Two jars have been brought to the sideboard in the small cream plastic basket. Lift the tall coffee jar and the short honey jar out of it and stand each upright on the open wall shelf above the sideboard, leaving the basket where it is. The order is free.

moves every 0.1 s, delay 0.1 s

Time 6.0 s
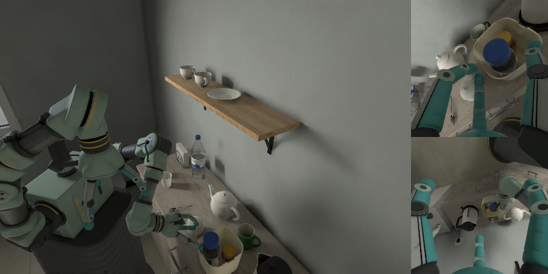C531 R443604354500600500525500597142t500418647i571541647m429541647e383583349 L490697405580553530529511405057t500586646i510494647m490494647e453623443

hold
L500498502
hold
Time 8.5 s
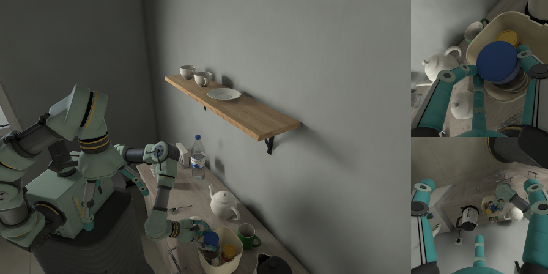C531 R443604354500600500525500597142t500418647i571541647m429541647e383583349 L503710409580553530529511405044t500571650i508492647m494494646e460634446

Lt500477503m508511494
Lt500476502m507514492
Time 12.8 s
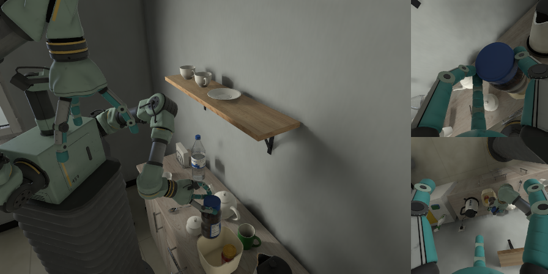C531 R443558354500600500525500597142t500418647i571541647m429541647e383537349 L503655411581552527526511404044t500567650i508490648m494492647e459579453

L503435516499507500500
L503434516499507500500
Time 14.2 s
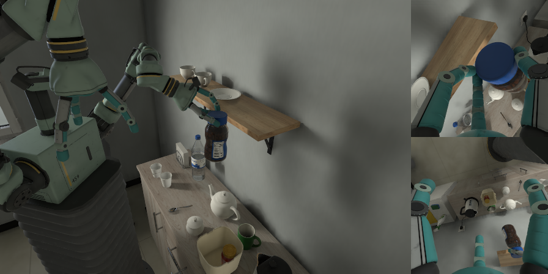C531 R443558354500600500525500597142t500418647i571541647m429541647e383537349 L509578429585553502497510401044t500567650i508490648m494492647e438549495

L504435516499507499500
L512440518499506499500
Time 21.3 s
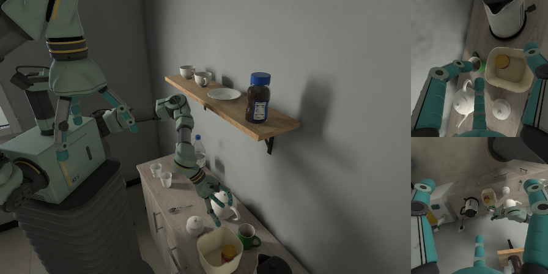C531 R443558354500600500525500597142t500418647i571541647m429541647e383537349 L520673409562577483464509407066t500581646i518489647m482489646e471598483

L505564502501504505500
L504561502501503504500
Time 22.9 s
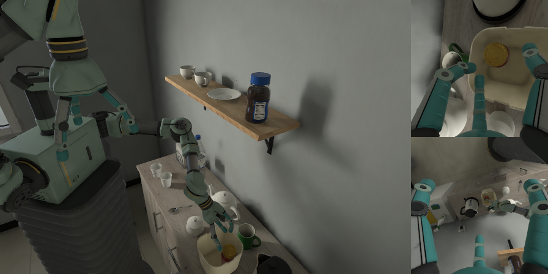C531 R443558354500600500525500597142t500418647i571541647m429541647e383537349 L523708409553583482458507410055t500579647i512493647m488493647e473625479

hold
hold
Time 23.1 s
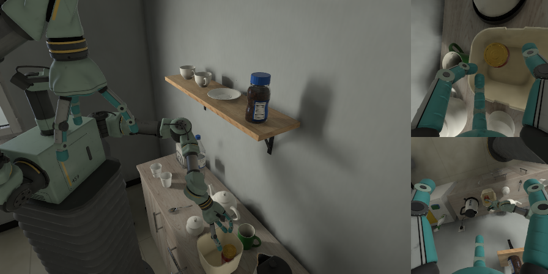C531 R443558354500600500525500597142t500418647i571541647m429541647e383537349 L523708409553583482458507410053t500579647i510494647m489494647e473625479

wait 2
L500505500500497500500
L501512499500494500500
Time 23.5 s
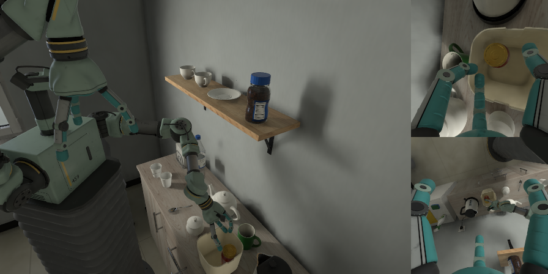C531 R443558354500600500525500597142t500418647i571541647m429541647e383537349 L523708409553583482458507409053t500579647i510494647m490494647e473625479

L504524498500492500500
L507531497500492500500
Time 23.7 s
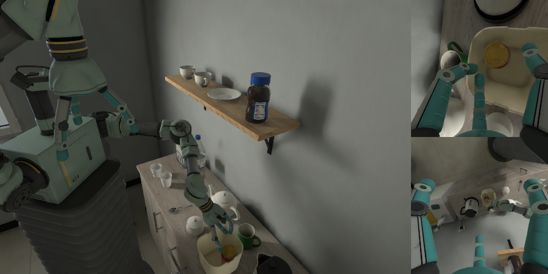C531 R443558354500600500525500597142t500418647i571541647m429541647e383537349 L524711409554583484462507408053t500579647i510494647m490494647e473627477

L508534496
L507530496
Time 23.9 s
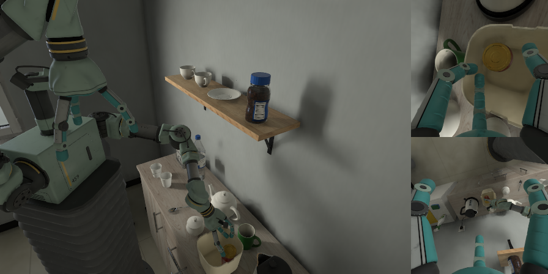C531 R443558354500600500525500597142t500418647i571541647m429541647e383537349 L526719408554583488467507406053t500579647i510494647m490494647e471634472

L504522496
L502515496
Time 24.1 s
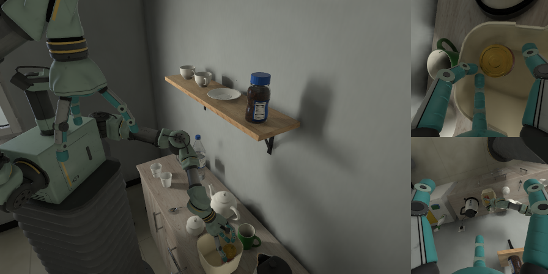C531 R443558354500600500525500597142t500418647i571541647m429541647e383537349 L527723408554583488468507406053t500579647i510494647m490494647e471637471

L500507497
hold
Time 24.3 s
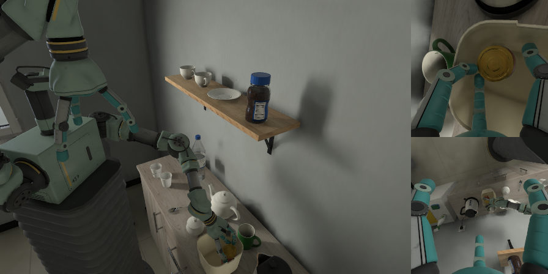C531 R443558354500600500525500597142t500418647i571541647m429541647e383537349 L528726407555583488468508406053t500579647i511493647m490493647e470640469

Li499502499m500502500
Li499504499
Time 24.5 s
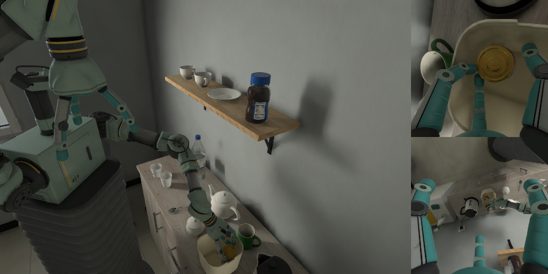C531 R443558354500600500525500597142t500418647i571541647m429541647e383537349 L527726407555583488468507406053t500579647i511493647m490493647e470640469

Li498505498m500503500
Li498506498
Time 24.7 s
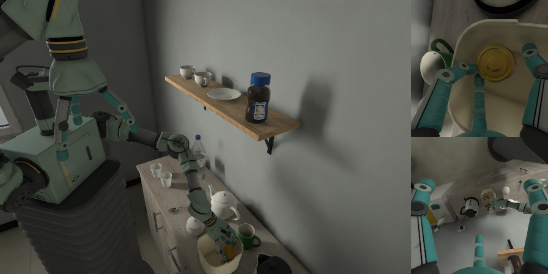C531 R443558354500600500525500597142t500418647i571541647m429541647e383537349 L528726407555583488468507406053t500579647i511494647m490494647e470640469

Li497505498
hold
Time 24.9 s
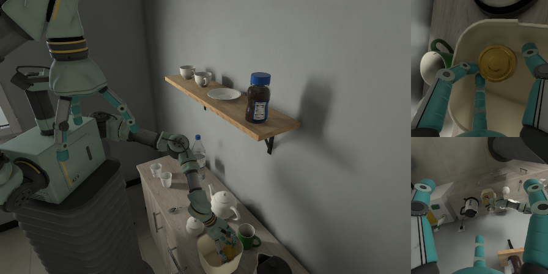C531 R443558354500600500525500597142t500418647i571541647m429541647e383537349 L528726407555583488467507406052t500579647i511496646m490496647e470640469

Li499498500m500498500
Li500496501
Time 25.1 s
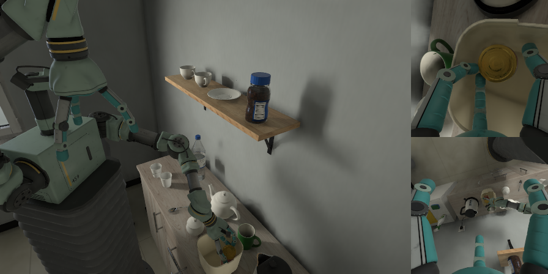C531 R443558354500600500525500597142t500418647i571541647m429541647e383537349 L527726407555583488467507406051t500579647i510495646m490496647e470640469

Li500495501
hold
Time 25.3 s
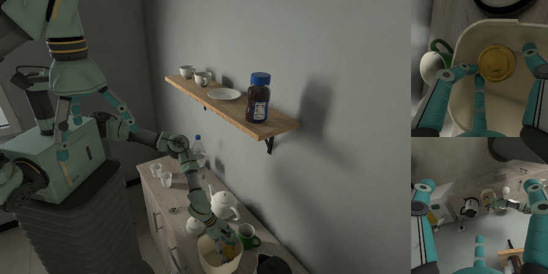C531 R443558354500600500525500597142t500418647i571541647m429541647e383537349 L527726406555583488467507406053t500579647i510493647m490494647e470640469

Lt500491501i494504497m506504497
Lt500478504i494506497
Lt500478504m508505497
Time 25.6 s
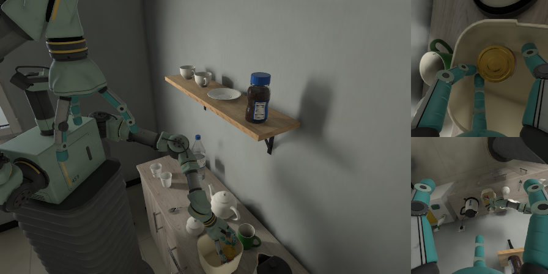C531 R443558354500600500525500597142t500418647i571541647m429541647e383537349 L527726406555583488467507406050t500577647i509492647m491494646e470640469

Lt500481501i494507497m508505496
Lt500477501i493510496m509506496
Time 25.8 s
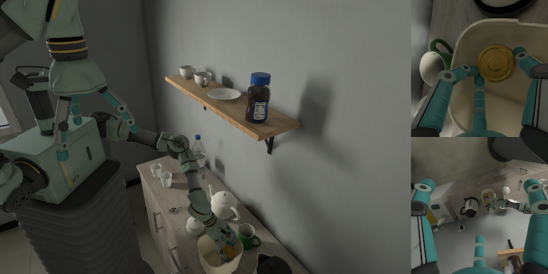C531 R443558354500600500525500597142t500418647i571541647m429541647e383537349 L527726406555583487467507406039t500565650i507493646m493495646e470640469

Lt500477500i493512494m509508494
Lt500477500i493515493m509511493
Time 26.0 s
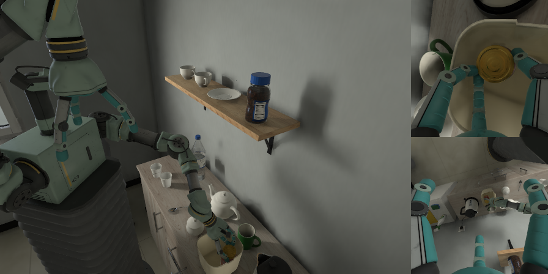C531 R443558354500600500525500597142t500418647i571541647m429541647e383537349 L527726406555583488467507406038t500563649i507493647m494494646e470640469

Lt500477500m508513493
Lt500476500m507515493
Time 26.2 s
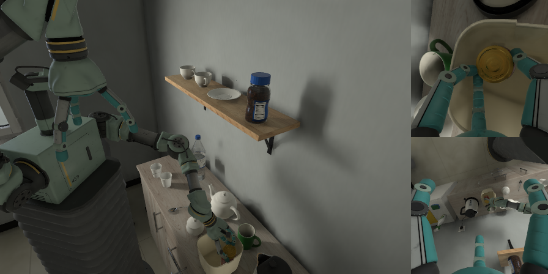C531 R443558354500600500525500597142t500418647i571541647m429541647e383537349 L527726406555583488467507406038t500562649i507493647m494494647e470640469

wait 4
L500498502
hold
L500498502
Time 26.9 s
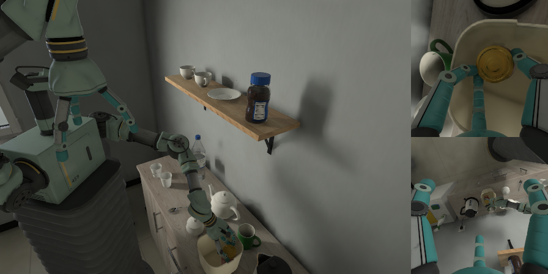C531 R443558354500600500525500597142t500418647i571541647m429541647e383537349 L527726406555583488467507406038t500562649i507493647m494494647e470640469

hold
hold
L497489502
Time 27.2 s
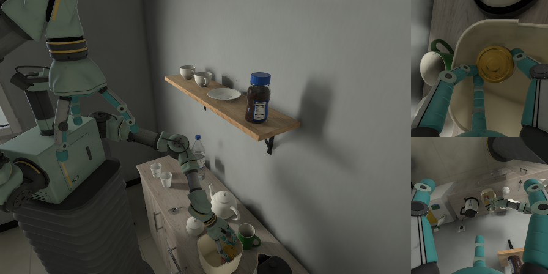C531 R443558354500600500525500597142t500418647i571541647m429541647e383537349 L528726407555583488467507406038t500562649i507493647m494494647e470640469

L496479502
L494465501
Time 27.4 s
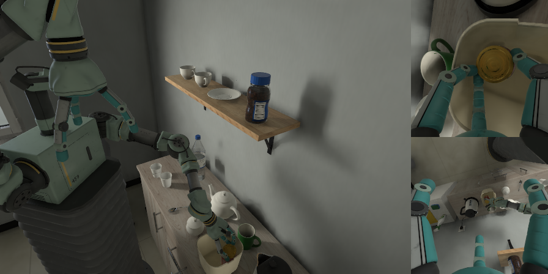C531 R443558354500600500525500597142t500418647i571541647m429541647e383537349 L527725407554583488468508406038t500562650i507493647m493494647e470640469

L492454501e507466507
L492445501e506459510
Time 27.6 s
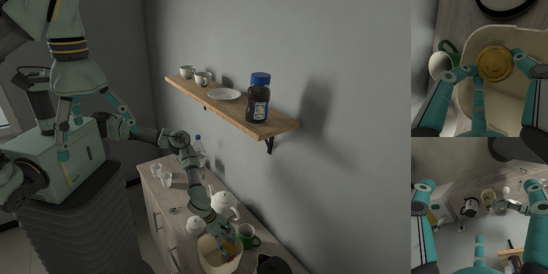C531 R443558354500600500525500597142t500418647i571541647m429541647e383537349 L527719407555583488467508406038t500562650i507493647m493494647e471636471

L493442501e505460508
L494444501e502463508
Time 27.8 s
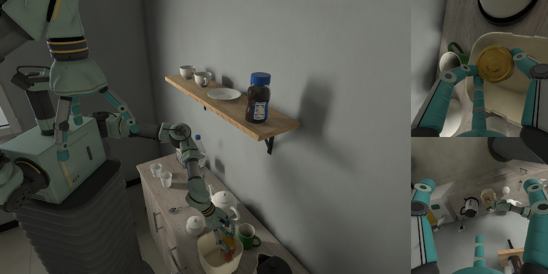C531 R443558354500600500526500597142t500418647i571541647m429541647e383537349 L526709407555583488467508406038t500562650i507493647m493494647e472628473

L495450501e501468506
L497460501e500475504
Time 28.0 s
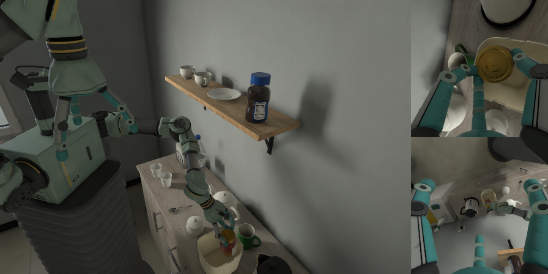C531 R443558354500600500525500597142t500418647i571541647m429541647e383537349 L525699407555583488467508406038t500562650i507493647m493494647e473621474

L497471501e500484502
L497483501e500492499
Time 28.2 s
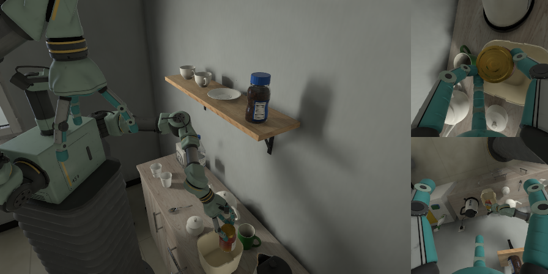C531 R443558354500600500525500597142t500418647i571541647m429541647e383537349 L525693407555583488467508406038t500562650i507493647m493494647e473615476

L498491501e500498499
L498497501499500500500e500501499
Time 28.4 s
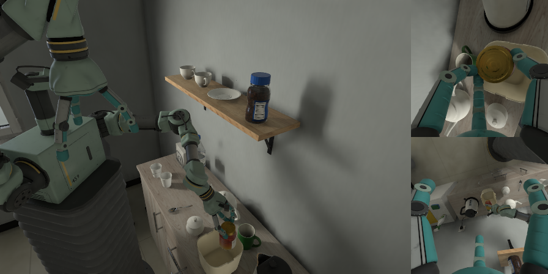C531 R443558354500600500525500597142t500418647i571541647m429541647e383537349 L524690407555583488467508406038t500562650i507493647m493494647e473613476

hold
hold
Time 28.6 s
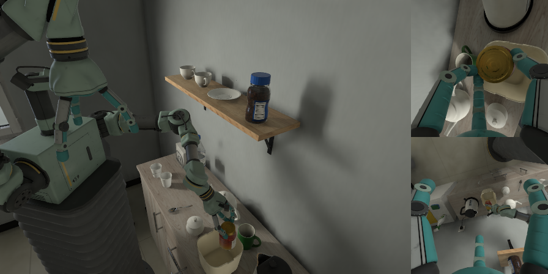C531 R443558354500600500525500597142t500418647i571541647m429541647e383537349 L524691407555583488467508406038t500562650i507493647m493494647e473613476

hold
hold
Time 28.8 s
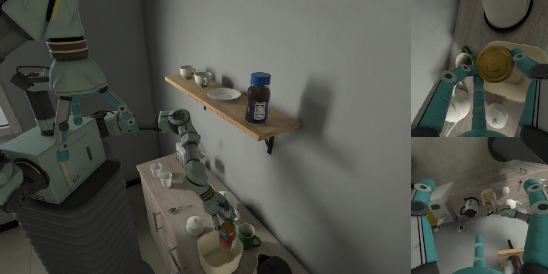C531 R443558354500600500525500597142t500418647i571541647m429541647e383537349 L524691407555583488467507406038t500562650i507493647m493494647e473613476

L496486502499499500500
L494474504
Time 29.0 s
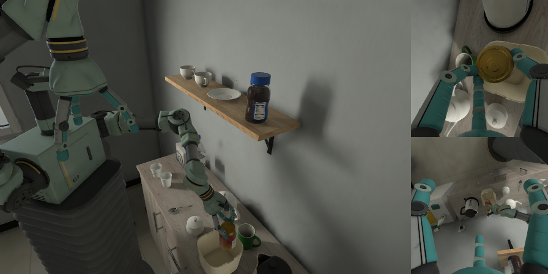C531 R443558354500600500525500597142t500418647i571541647m429541647e383537349 L524691407555583488467507406038t500562650i507493647m493494647e473613476

L492457506499498500500
L490448508500497500500
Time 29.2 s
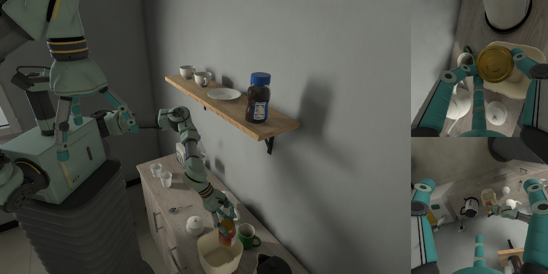C531 R443558354500600500525500597142t500418647i571541647m429541647e383537349 L523684408555583488469507405038t500562650i507493647m493494647e472607478

L489439510500496500500
L487436511500496500500
